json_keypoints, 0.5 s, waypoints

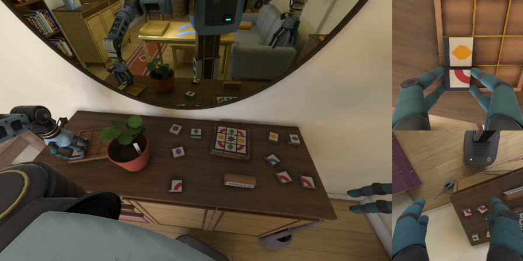R 364 -303 231, 0 0 -100, 0 100 0, 112, tips 19 -66 131, 19 66 131, -19 66 131, -19 -66 131. L 206 649 31, 3 2 -100, 59 -81 0, 44, tips 19 30 131, 19 -31 131, -19 -31 131, -19 30 131. Base. Head 26 50. Camera 121 36 588, 58 28 -77, 44 -90 0
{"right": {"points": [364.6, -302.7, 350.8, 364.4, -368.6, 230.8, 364.4, -236.9, 230.8], "thumb": [18.6, -65.9, 131.2], "index": [18.6, 65.7, 131.2], "middle": [-18.6, 65.7, 131.2], "ring": [-18.6, -65.7, 131.2]}, "left": {"points": [202.2, 646.5, 150.7, 224.9, 622.7, 30.9, 187.3, 674.7, 30.6], "thumb": [18.6, 29.7, 130.6], "index": [18.6, -30.8, 130.7], "middle": [-18.6, -30.6, 130.7], "ring": [-18.6, 30.2, 130.9]}, "base": [0.0, 0.0, 0.000], "head": [0.460, 0.871]}

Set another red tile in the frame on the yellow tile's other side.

{"right": {"points": [364.3, -302.4, 350.6, 364.3, -368.8, 231.0, 364.4, -237.1, 230.3]}, "left": {"points": [201.5, 646.9, 152.3, 226.8, 619.2, 32.6, 184.1, 678.3, 32.1], "thumb": [18.6, 33.6, 130.5], "index": [18.6, -34.8, 130.7], "middle": [-18.6, -34.5, 130.8], "ring": [-18.6, 34.1, 130.9]}, "base": [-0.2, 0.3, 0.000]}
